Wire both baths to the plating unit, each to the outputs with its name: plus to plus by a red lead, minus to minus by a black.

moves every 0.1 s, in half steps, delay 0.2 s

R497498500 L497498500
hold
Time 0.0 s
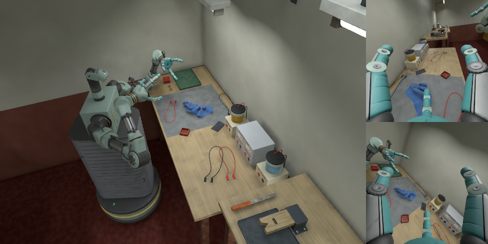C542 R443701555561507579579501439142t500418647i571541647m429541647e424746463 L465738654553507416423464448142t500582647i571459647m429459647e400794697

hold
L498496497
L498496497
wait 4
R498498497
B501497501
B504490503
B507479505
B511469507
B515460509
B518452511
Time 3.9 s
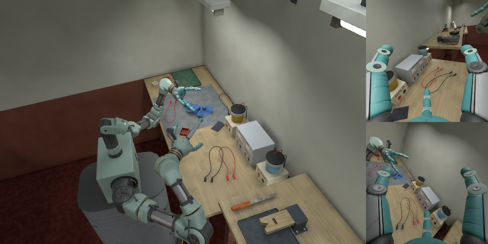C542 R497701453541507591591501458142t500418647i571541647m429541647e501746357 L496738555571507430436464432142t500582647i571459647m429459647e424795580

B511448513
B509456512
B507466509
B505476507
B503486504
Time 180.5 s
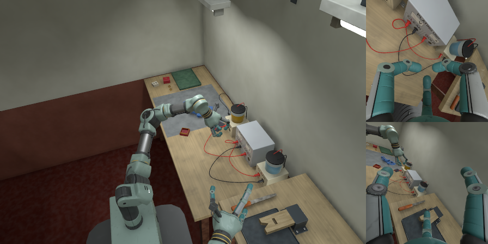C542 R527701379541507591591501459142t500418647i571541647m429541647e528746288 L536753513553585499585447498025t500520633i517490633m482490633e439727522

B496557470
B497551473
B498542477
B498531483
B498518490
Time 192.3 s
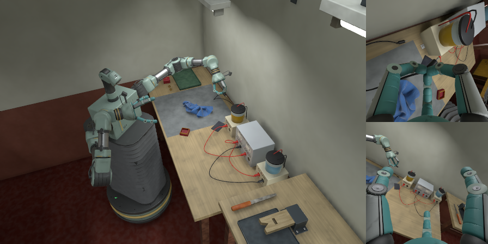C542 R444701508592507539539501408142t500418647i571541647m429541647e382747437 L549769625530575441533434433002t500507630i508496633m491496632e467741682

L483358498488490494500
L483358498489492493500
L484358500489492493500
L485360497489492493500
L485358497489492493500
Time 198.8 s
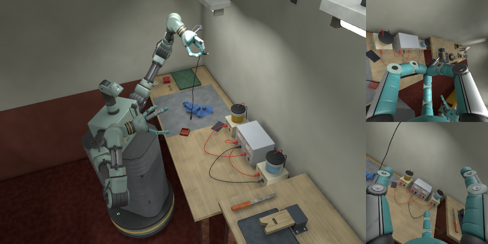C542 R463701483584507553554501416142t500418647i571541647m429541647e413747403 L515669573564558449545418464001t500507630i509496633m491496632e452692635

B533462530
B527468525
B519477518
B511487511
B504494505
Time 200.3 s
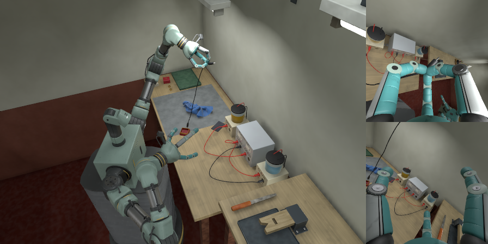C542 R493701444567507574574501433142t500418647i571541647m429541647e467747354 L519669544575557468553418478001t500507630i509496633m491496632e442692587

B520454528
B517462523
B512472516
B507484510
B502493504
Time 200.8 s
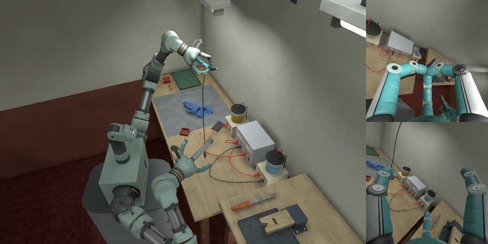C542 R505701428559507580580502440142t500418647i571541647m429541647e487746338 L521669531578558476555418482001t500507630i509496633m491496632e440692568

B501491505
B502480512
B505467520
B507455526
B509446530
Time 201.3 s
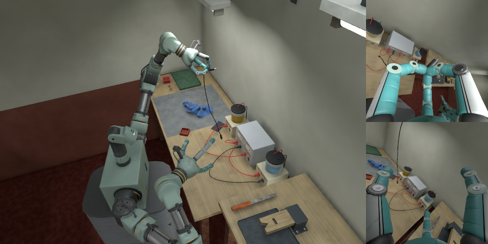C542 R506701427556508582583500444142t500418647i571541647m429541647e493747331 L518669531579557478555418486001t500507630i509496633m491496632e437692559

B510440534
B510437536
B510437537
B510439536
B509443533
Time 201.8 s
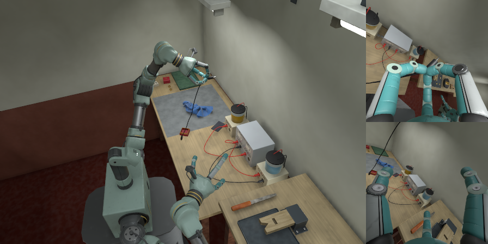C542 R516701405545507589589501455142t500418647i571541647m429541647e514747312 L515669510581558489557418492001t500507630i509496633m491496632e430692531

B508450529
B507459524
B505469518
B502481510
hold
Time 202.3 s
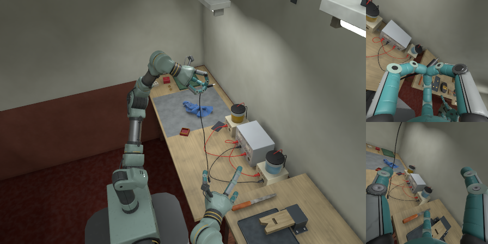C542 R526701391536507593593502464142t500418647i571541647m429541647e533746299 L514669494582558498558418498001t500507630i509496633m491496632e426692508

hold
hold
hold
hold
hold
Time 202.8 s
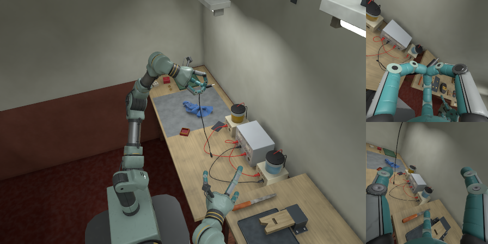C542 R525701392535507593593501464142t500418647i571541647m429541647e534747298 L513669496582557498557418499001t500507630i509496633m491496632e426692507

hold
hold
hold
hold
hold
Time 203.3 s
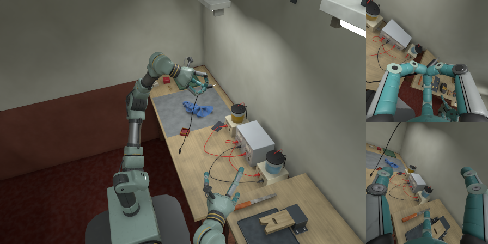C542 R525701391535507593593501464142t500418647i571541647m429541647e534747298 L513669494582558498558418498001t500507630i509496633m491496632e426692506

hold
hold
hold
hold
hold
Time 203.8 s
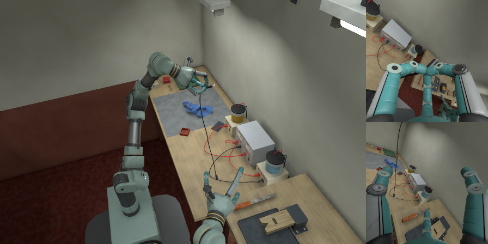C542 R525701391535507593593501464142t500418647i571541647m429541647e534747298 L513669494582558498558418498001t500507630i509496633m491496632e426692506

hold
hold
hold
hold
hold
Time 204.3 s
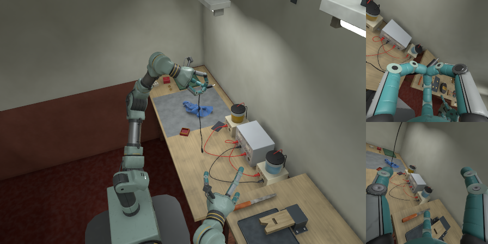C542 R525701391535507593593501464142t500418647i571541647m429541647e534747298 L513669495582558498558418498001t500507630i509496633m491496632e426692506

hold
hold
hold
hold
hold
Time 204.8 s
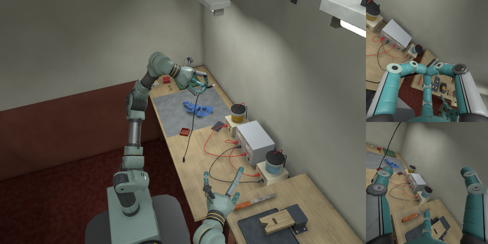C542 R525701391535507593593501464142t500418647i571541647m429541647e534747298 L513669495582558498558418498001t500507630i509496633m491496632e426692506

hold
hold
hold
hold
hold
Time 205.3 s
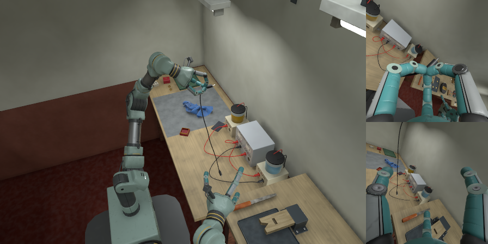C542 R525701391535507593593501464142t500418647i571541647m429541647e534747298 L513669495582558498558418498001t500507630i509496633m491496632e426692506

hold
hold
hold
hold
hold
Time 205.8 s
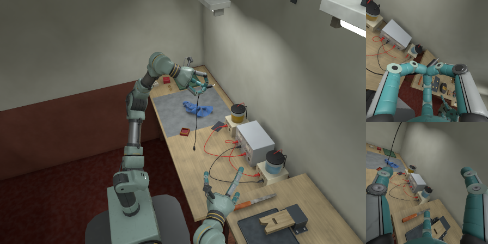C542 R525701391535507593593501464142t500418647i571541647m429541647e534747298 L513669495582558498558418498001t500507630i509496633m491496632e426692506

hold
hold
hold
hold
hold
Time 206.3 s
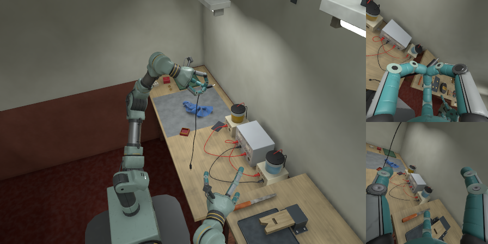C542 R525701391535507593593501464142t500418647i571541647m429541647e534747298 L513669495582558498558418498001t500507630i509496633m491496632e426692506

hold
hold
hold
hold
hold
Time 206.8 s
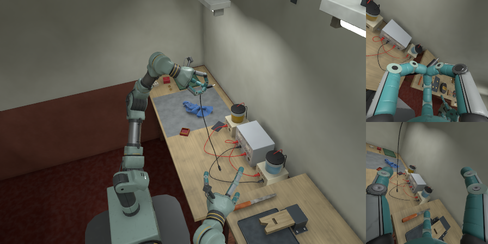C542 R525701391535507593593501464142t500418647i571541647m429541647e534747298 L513669495582558498558418498001t500507630i509496633m491496632e426692506

hold
hold
L490512487501498502500
L481530476501496504500
L470552462501492507500
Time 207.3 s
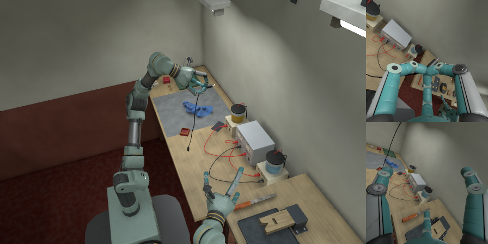C542 R525701391535507593593501464142t500418647i571541647m429541647e534747298 L513669494582558498558418498001t500507630i509496633m491496632e426692507

L464570454499490508500e489534529
L457590455499488511500
L456606463499486511500
L457616488499486511500
L461620515499488511500
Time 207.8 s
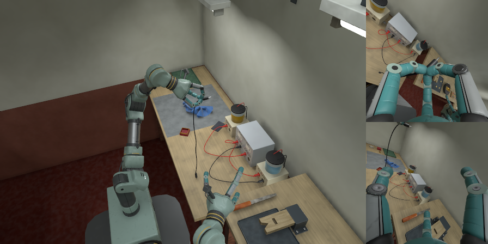C542 R525701391535507593593501464142t500418647i571541647m429541647e534747298 L506685486578562504562422503001t500507630i509496633m491496632e422699512

L465618543499490511500
L473614562499492508500
L477608574499494508500
L479606580501494507500
L479604583499494506500
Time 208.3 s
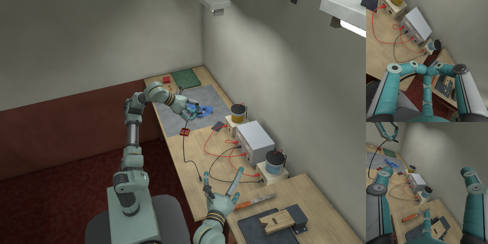C542 R525701391535507593593501464142t500418647i571541647m429541647e534747298 L500709495573567509567426508001t500507630i509496633m491496632e415715522

L479604583499494506500
L480602584499494506500
L481602583499494506500
L481602583499492506500
L481602583499492506500
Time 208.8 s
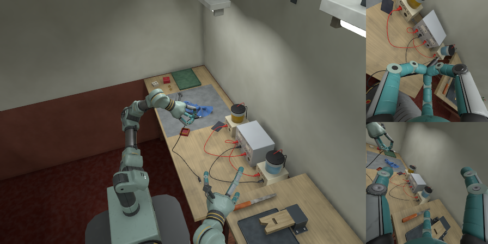C542 R525701391535507593593501464142t500418647i571541647m429541647e534747298 L496731513570570511569429511001t500507630i509496633m491496632e405735527

L486604582499492506500
L493604582499494506500
L505604580499494506500
L518604578499494506500
L532604574501494504500
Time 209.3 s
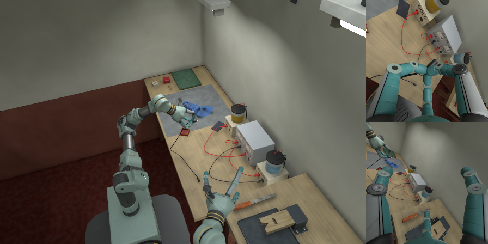C542 R525701391535507593593501464142t500418647i571541647m429541647e534747298 L494753530567573514571432516001t500507630i509496633m491496632e397750527

L546600571501494504500
L558598567501494504500
L567594562501494504500
L574592559500494503500
L579590558500494503500e573466509
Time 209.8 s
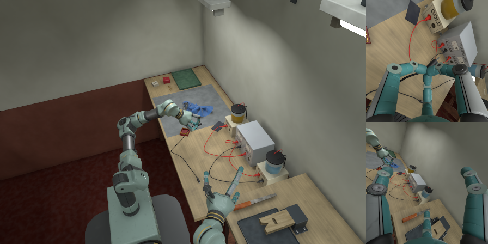C542 R525701391536507593593501464142t500418647i571541647m429541647e534747298 L504775545563576516573435519001t500507630i509496633m491496632e399750527

L580590557e585460507
L582588555500496503500e596468506
L582588553501496502500e605474501
L584588549501496502500e616490498
L581582538
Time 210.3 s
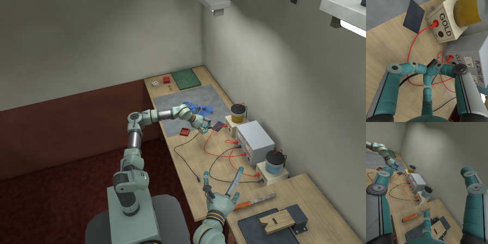C542 R525701391536507593593501464142t500418647i571541647m429541647e534747298 L520794558561577517574437521001t500507630i509496633m491496632e416744529

L576570529
L567552521
L558534515
L546516510
L535506506
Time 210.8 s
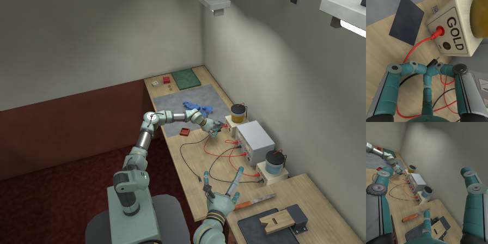C542 R525701391536507593593501464142t500418647i571541647m429541647e534746298 L535809565560578518575437522001t500507630i509496633m491496632e436746528

L524498504
L515496503
hold
hold
hold
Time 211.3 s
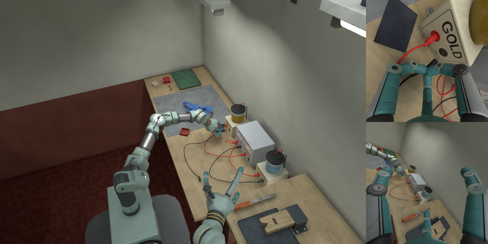C542 R525701391536507593593501464142t500418647i571541647m429541647e534746298 L541810566560578518574437522001t500507630i509496633m491496632e443747526

hold
L504498499500500503500
L513500500498502504500
L518500501
L520500500
L516498500
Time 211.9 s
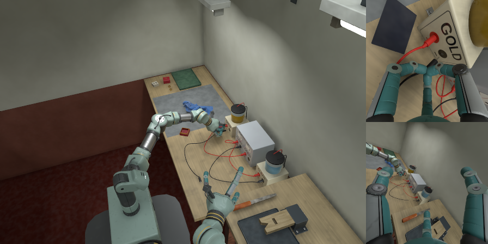C542 R525701391536507593593501464142t500418647i571541647m429541647e534746298 L543810567559579517575438522001t500507630i509496633m491496632e446748525

L514496502
L511496501
L510496500
L510496500
L510496500
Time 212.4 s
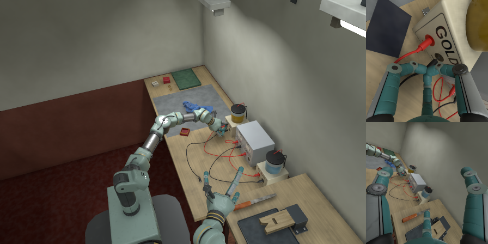C542 R525701391535507593593501464142t500418647i571541647m429541647e534746298 L546811567559579517576438522001t500507630i509496633m491496632e450749524

hold
L504496499
hold
hold
hold
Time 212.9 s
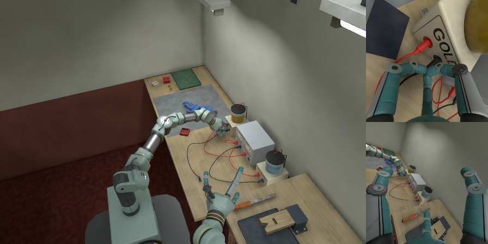C542 R525701391535507593593501464142t500418647i571541647m429541647e534746298 L547811568559579517576439522001t500506629i509496633m491496632e452750523

L506496498502500499500
L510496500502500496500
L516496500503500495500
L517496502502500493500
L516494500
L516494500i490506493
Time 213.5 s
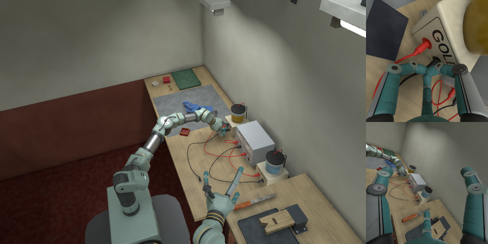C542 R525701391535507593593501464142t500418647i571541647m429541647e534747298 L548811568560578518575437522001t500506629i508495633m491495633e453751523

hold
Lm510506493
L510496500
hold
hold
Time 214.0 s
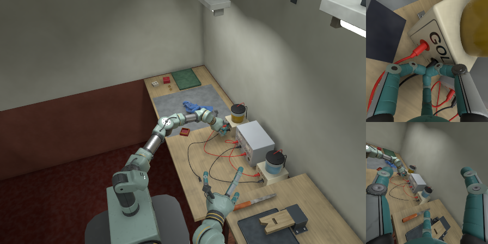C542 R525701391535507593593501464142t500418647i571541647m429541647e534747298 L549811569561577518574436522002t500505629i508495632m490494633e454751522

hold
L505496496
L499496496
L496496495
L493496495
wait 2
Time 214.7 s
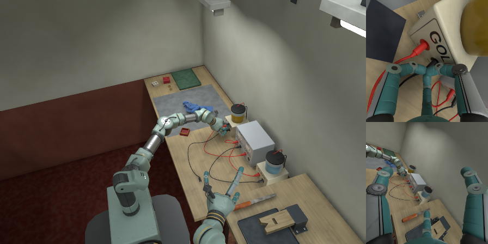C542 R526701391536507593593501464142t500418647i571541647m429541647e534747298 L549811568562577518574436521001t500506629i508496633m491495633e452751523

hold
hold
L496496495
Lt500497499
Lt500501500i494502495m506502495
L496494498t500508502i502497498m498497498
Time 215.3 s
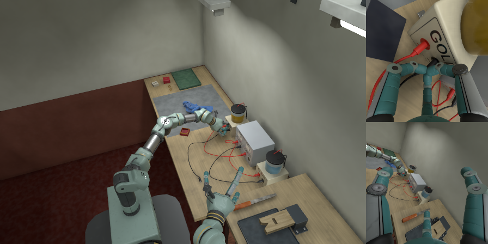C542 R525701391536507593593501464142t500418647i571541647m429541647e534746298 L548811568562577518574436521001t500507630i508496633m491496633e451750524

Lt500513503i508494499m493494499
Lt500512503i509493500m492493500
Lt500509502i509494501m493495501
Lt500503500i504497501
L499496496
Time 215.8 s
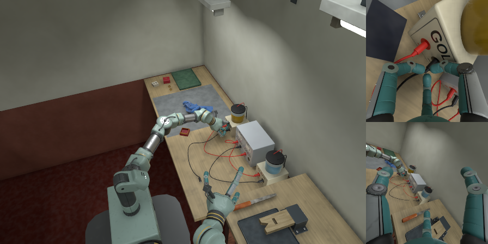C542 R525701391535507593593501464142t500418647i571541647m429541647e534746298 L548811568562577518574436521020t500519633i515491632m485491632e451750524

hold
Lt500501501
L499494496
L499492496m500501500
L496488495t500502501
L493482495
L488474494
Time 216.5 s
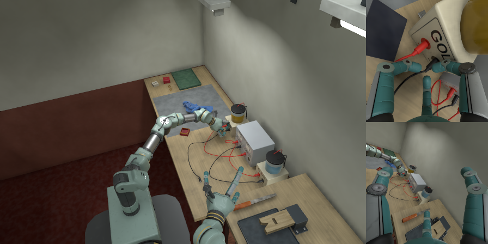C542 R525701391535507593593501464142t500418647i571541647m429541647e534746298 L548810568562577518574436521024t500519632i518490633m482490632e451750524

L478466492
L471458489t500499500
L471458489
L474462490
L481472492
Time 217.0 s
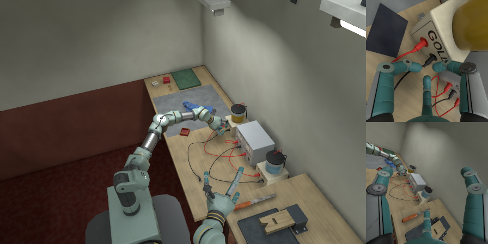C542 R525701391535507593593501464142t500418647i571541647m429541647e534746298 L544804567562577518574436521025t500520633i518489633m482490632e445746525

L488480494
L493488495
hold
hold
hold
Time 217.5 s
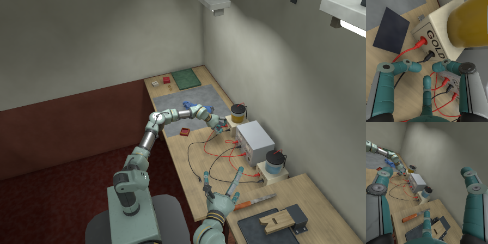C542 R525701391535507593593501464142t500418647i571541647m429541647e534746298 L542801566562577518574436521024t500520633i518490633m482490632e442744526

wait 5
L487478493
L473458488
L456434483
L444418478500504500500
L430412463500512500500e422470508
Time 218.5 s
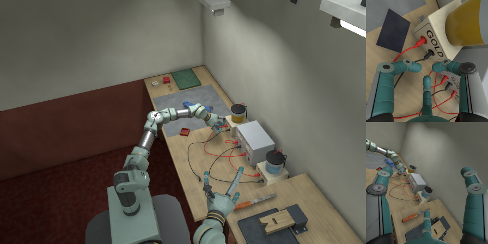C542 R525701391535507593593501464142t500418647i571541647m429541647e534746298 L539796565562577518574436521024t500520633i518489633m482490632e437742527

L423416444500526503500
L424442420499546506500
L432474401499562506500
L441502389501574507500
L448516386501578507500
